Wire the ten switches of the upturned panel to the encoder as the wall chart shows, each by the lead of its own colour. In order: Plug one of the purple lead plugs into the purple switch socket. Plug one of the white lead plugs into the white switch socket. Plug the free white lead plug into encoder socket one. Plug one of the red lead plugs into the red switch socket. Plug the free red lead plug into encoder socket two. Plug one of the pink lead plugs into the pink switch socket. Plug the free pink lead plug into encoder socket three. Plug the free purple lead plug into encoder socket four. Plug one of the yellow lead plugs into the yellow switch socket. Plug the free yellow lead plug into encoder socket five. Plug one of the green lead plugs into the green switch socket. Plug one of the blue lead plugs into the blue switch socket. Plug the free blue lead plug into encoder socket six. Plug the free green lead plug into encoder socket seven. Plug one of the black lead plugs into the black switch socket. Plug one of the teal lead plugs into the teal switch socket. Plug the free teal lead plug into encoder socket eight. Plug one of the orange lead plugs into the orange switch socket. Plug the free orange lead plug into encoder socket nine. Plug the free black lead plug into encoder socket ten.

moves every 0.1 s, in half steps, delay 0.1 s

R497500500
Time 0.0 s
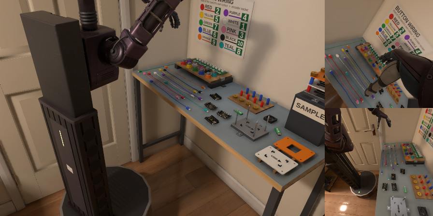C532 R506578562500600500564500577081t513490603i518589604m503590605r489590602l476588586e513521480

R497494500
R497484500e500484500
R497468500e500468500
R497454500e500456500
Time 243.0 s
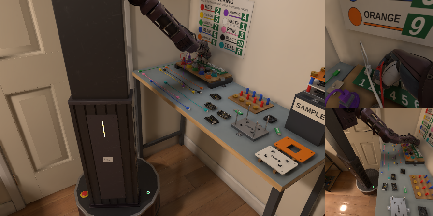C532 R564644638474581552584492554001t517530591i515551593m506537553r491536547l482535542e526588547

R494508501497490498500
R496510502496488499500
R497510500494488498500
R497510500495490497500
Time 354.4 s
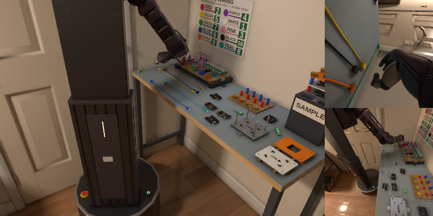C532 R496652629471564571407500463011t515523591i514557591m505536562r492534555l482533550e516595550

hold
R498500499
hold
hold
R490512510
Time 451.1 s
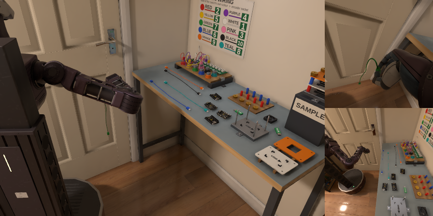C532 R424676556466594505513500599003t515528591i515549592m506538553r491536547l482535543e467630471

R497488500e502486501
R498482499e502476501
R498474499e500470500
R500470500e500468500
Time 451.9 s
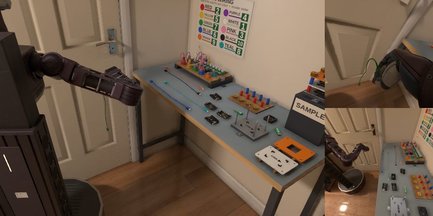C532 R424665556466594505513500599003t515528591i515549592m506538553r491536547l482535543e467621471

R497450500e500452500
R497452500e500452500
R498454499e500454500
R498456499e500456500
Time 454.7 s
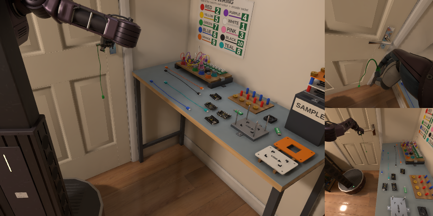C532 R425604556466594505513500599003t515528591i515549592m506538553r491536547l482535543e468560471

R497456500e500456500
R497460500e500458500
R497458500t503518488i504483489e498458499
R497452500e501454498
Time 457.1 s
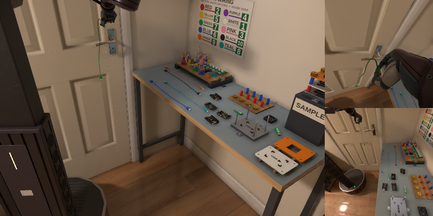C532 R430575560467594505513499599003t516528591i515549592m506538553r491536547l482535543e472530474

B527457500
R499500502 B531452500
B534447500
B536444500
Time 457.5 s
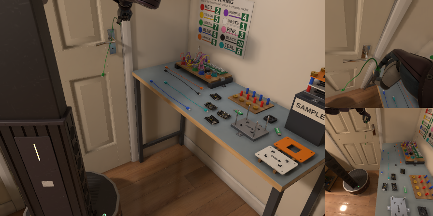C532 R448575573466594505513499599003t516528591i515549592m506538553r491536547l482535543e488530486

B537442500
B537442500
B536443500
Rt501518488 B535445500
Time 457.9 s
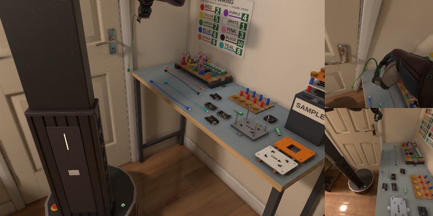C532 R472576589466594505513500599003t516528591i515549592m506538553r491536547l482535543e511530502

B533449499
B530454499
B525461500
B521467500
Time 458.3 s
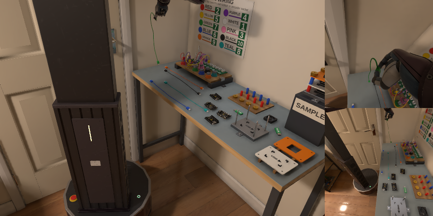C532 R492576604466594504513500599003t516528591i515549592m506538553r491536547l482535543e532530517

B516475500
B511483500
B506491500
hold
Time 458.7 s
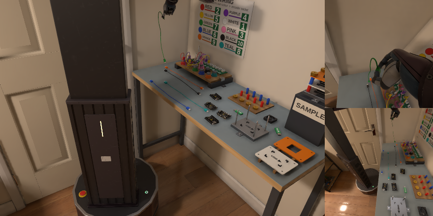C532 R501576610466594504513500599003t516528591i515549592m506538553r491536547l482535543e543530524

hold
hold
hold
hold
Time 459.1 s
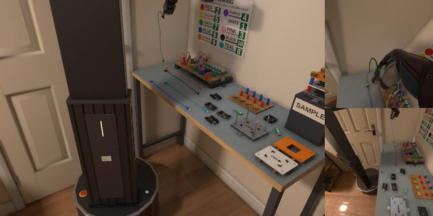C532 R501575610466594505513500599003t516528591i515549592m506538553r491536547l482535543e544530525

hold
hold
hold
hold
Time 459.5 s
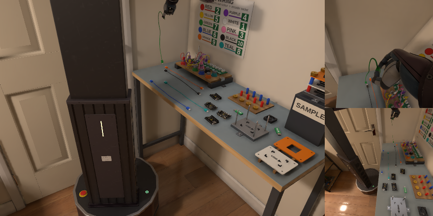C532 R501576610466594505513500599003t516528591i515549592m506538553r491536547l482535543e544530525

hold
hold
hold
hold
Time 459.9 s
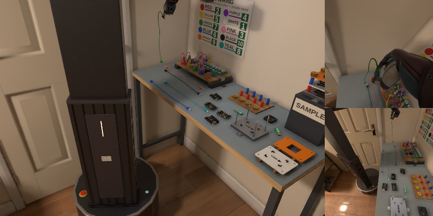C532 R501575610466594505513500599003t516528591i515549592m506538553r491536547l482535543e544530525

hold
hold
hold
hold
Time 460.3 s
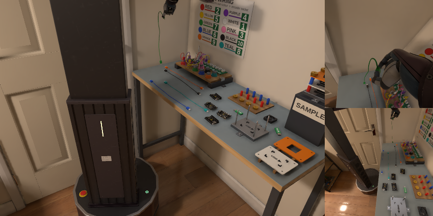C532 R501575610466594505513500599003t516528591i515549592m506538553r491536547l482535543e544530525

hold
hold
hold
hold
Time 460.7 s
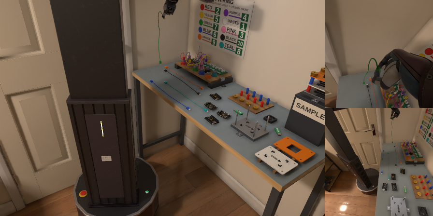C532 R501575610466594505513500599003t516528591i515549592m506538553r491536547l482535543e544530525

hold
hold
hold
Rt500518489i504483488
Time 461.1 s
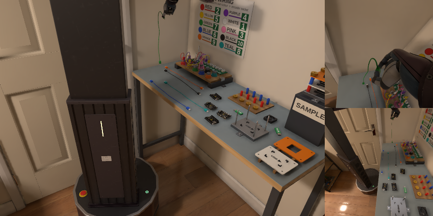C532 R501575610466594505513500599003t516528591i515549592m506538553r491536547l482535543e544530525

hold
hold
hold
hold
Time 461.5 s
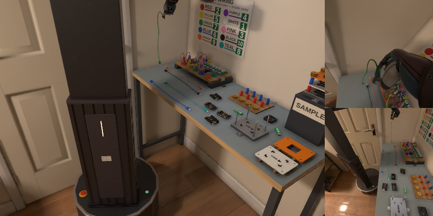C532 R501575610466594505513500599003t514528591i515549592m506538553r491536547l482535543e544530525

hold
hold
hold
hold
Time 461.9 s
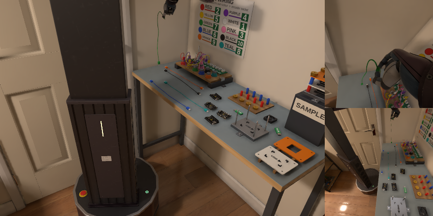C532 R501575610466594505513500599003t514528591i515549592m506538553r491536547l482535543e544530525

hold
hold
hold
hold
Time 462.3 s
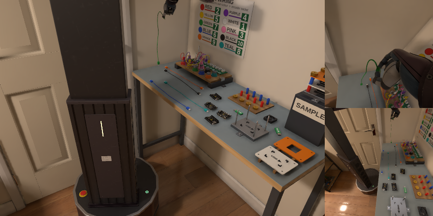C532 R501575610466594505513500599003t514528591i515549592m506538553r491536547l482535543e544530525

hold
hold
hold
hold
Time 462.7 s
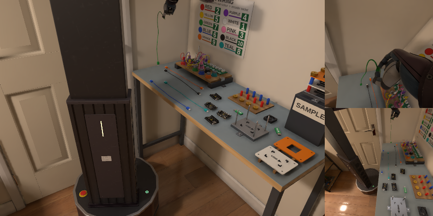C532 R501575610466594505513500599003t514528591i515549592m506538553r491536547l482535543e544530525

hold
hold
hold
hold
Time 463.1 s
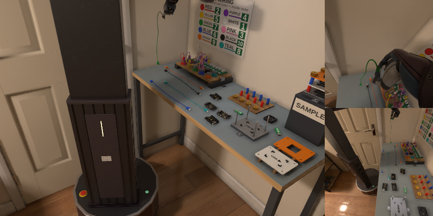C532 R501575610466594505513500599003t514528591i515549592m506538553r491536547l482535543e544530525

hold
hold
hold
hold
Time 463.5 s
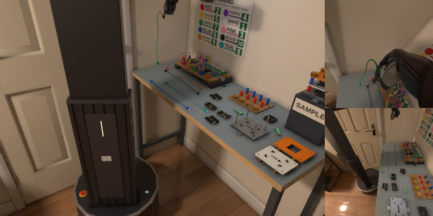C532 R501575610466594505513500599003t514528591i515549592m506538553r491536547l482535543e544530525

hold
hold
hold
R496502499t503518489
R491506499
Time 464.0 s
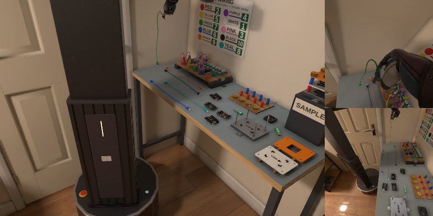C532 R501575610466594505513500599003t514528591i515549592m506538553r491536547l482535543e544530525

R488512496
R485516494499498502500
R484522491498496503500
R483526490495494504500
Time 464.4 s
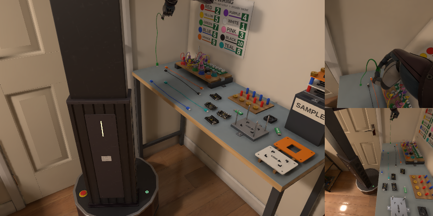C532 R500578609466594504512500599003t514528591i515549592m506538553r491536547l482535543e543531525

R484532488493494507500
R485534487493494510500
R489538485494496513500
R494542481494498513500
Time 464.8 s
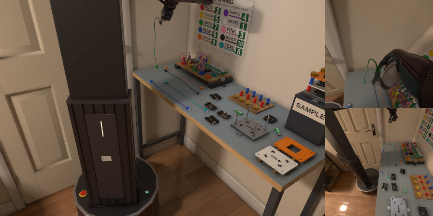C532 R497584607461592499508504600003t514528591i515549592m506538553r491536547l482535543e543532525

R498544479492500514500
R502544477491502516500
R510546475491504516500
R516548474491508516500
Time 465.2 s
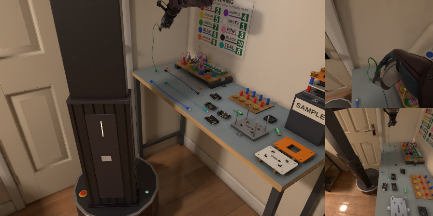C532 R496592602452588494507510599003t514528591i515549592m506538553r491536547l482535543e542533523

R524550473494514515500
R528552471495518514500
R532552469496522512500
R536554469497526510500
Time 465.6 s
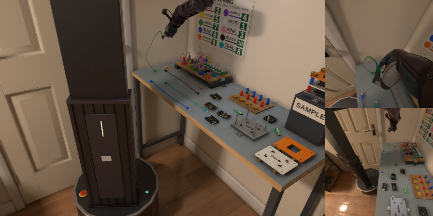C532 R501602597443582495514516598003t514528591i515549592m506538553r491536547l482535543e542533520

R544556470501532508500
R550554474504534505500
R557548479507538505500
R563542483508540503500
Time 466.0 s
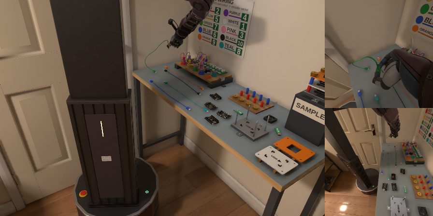C532 R510613591437578508532517593003t514528591i515549592m506538553r491536547l482535543e539537513

R571536489510544503500
R577530495512544501500
R578526504513542499500
R577522513514542498500
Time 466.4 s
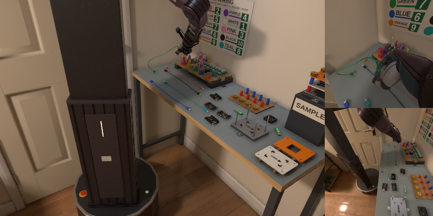C532 R524620589441575530557512581003t514528591i515549592m506538553r491536547l482535543e530545504

R571520524513540499500
R567520533513538499500
R561522538513534499500
R553522540513532499500
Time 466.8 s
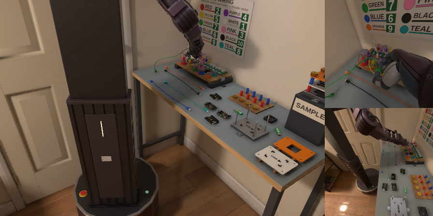C532 R540625594452571552577506563003t514528591i515549592m506538553r491536547l482535543e521557505

R541524539511526498500
R531526536510522497500
R519530528508518499500
R512532521506512499500
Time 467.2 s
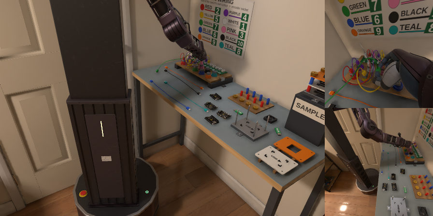C532 R549630601464566565588501548003t514528591i515549592m506538553r491536547l482535543e511567515

R505530513503508500500
R499526509
R497520505
R495514504t503519488i504482488
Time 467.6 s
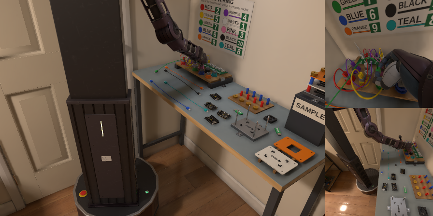C532 R551636604468564569591500542003t514528591i515549592m506538553r491536547l482535543e505573524

hold
R497502500
hold
hold
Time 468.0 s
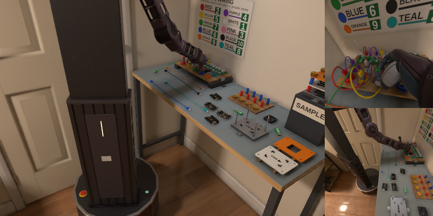C532 R551638605468565569591500542003t515528591i515549592m506538553r491536547l482535543e503574527

hold
hold
hold
hold
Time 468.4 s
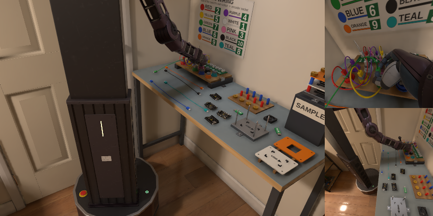C532 R551638605468565569591500542003t515528591i515549592m506538553r491536547l482535543e503574527

hold
hold
hold
hold
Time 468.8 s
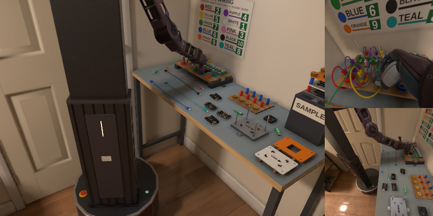C532 R551638605468565569591500542003t515528591i515549592m506538553r491536547l482535543e503574527

hold
hold
hold
hold
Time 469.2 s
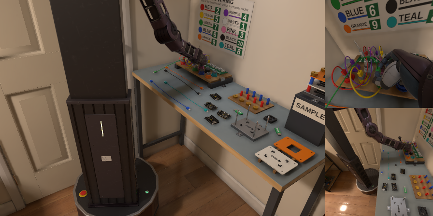C532 R551638605468565569591500542003t515528591i515549592m506538553r491536547l482535543e504574527

hold
hold
R498504499500496500500
R498508499501492498500
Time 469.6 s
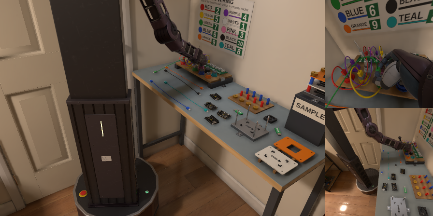C532 R551638605468565569591500542003t515528591i515549592m506538553r491536547l482535543e504574527

R500510500500492497500
R500510500500494497500
hold
hold
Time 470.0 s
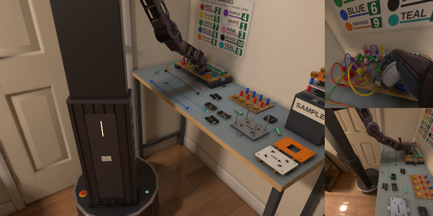C532 R551640604466565568589499546003t515528591i515549592m506538553r491536547l482535543e504574530

hold
hold
hold
hold
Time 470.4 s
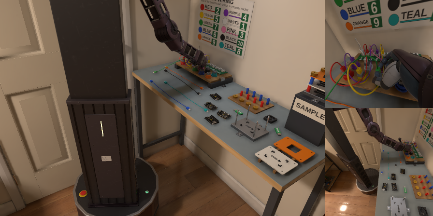C532 R551640604465565568588498547003t515528591i515549592m506538553r491536547l482535543e504574531

hold
hold
hold
hold
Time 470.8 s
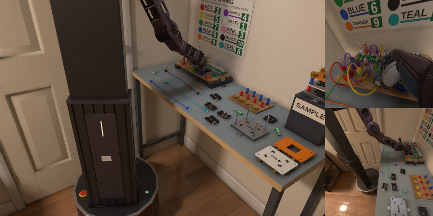C532 R551640604465565568588498547003t515528591i515549592m506538553r491536547l482535543e504574531

hold
hold
hold
hold
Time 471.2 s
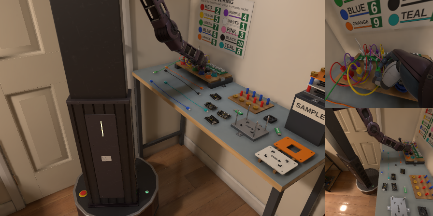C532 R551640604465565568588498547003t515528591i515549592m506538553r491536547l482535543e504574531

hold
hold
hold
hold
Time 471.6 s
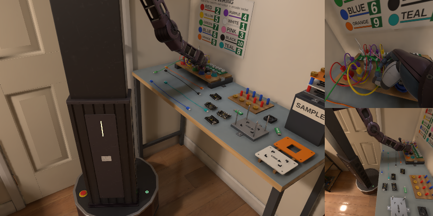C532 R551640604465565568588498547003t515528591i515549592m506538553r491536547l482535543e504574531

hold
hold
hold
hold
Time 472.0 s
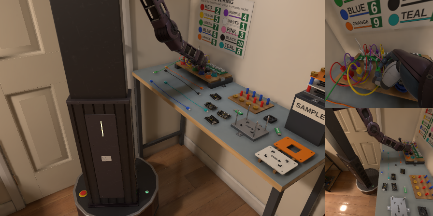C532 R551640604465565568588498547003t515528591i515549592m506538553r491536547l482535543e504574531

hold
hold
R494500501498502499500
R494502501
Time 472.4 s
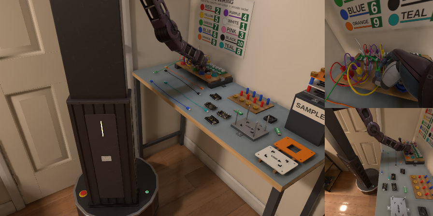C532 R551640604465565568588498547003t515528591i515549592m506538553r491536547l482535543e504574531

R496504499
R497506500500498500500
R497506500500496500500
R499506502498490499500
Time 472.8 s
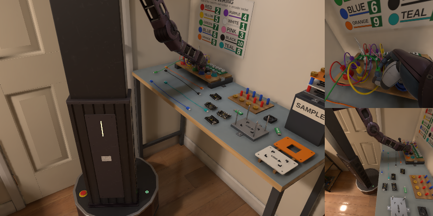C532 R551641604466565568589498546003t515528591i515549592m506538553r491536547l482535543e504574531

R499506502497488498500
R499506502495488497500
R496506502495490497500
R496506502494494498500
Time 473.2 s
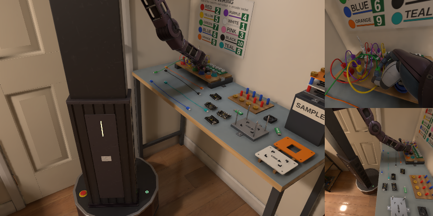C532 R551642604462567564585498552003t517528591i515549592m506538553r491536547l482535543e506573534

R494506501494500498500
R496506499497502498500
R496506499
hold
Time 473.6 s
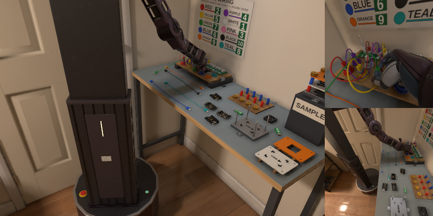C532 R551642604463569562584498554003t517528591i515549592m506538553r491536547l482535543e507572533

hold
R497508498504500501500
R497508498508500499500
R493510500505498493500
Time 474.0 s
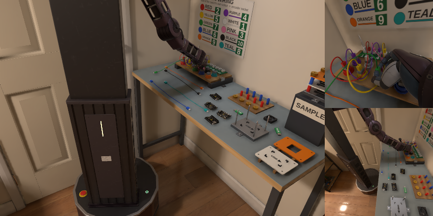C532 R551642604463568563584497554003t517528591i515549592m506538553r491536547l482535543e506572534

R492508501495496489500
R493508503491492489500
R494508501492492494500
R497510498503494502500
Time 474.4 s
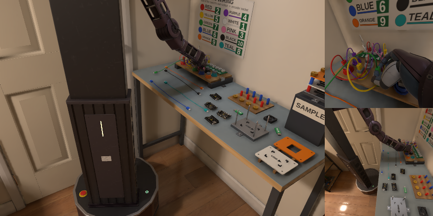C532 R551642604465571562583492556003t518528591i515549592m506538553r491536547l482535543e506573535

R498510496515500510500
R498510496518510513500
R496508499513516509500
R494506498502510504500
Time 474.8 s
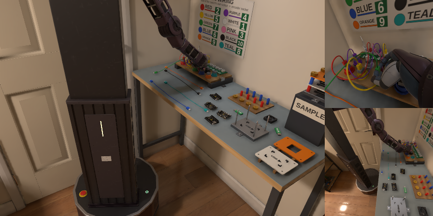C532 R551643604462564566583492555003t518528590i515548592m506538553r491536547l482535543e508571540

R493506500494502498500
hold
R493506500497500498500
hold
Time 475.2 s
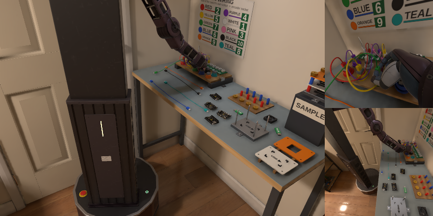C532 R551643604464565567585492553003t518528591i515549592m506538553r491536547l482535543e506572539

hold
R496508499499500502500t500522486i505480486
R496508499500498500500t501525483i506477482
R494508501493492495500t501526482
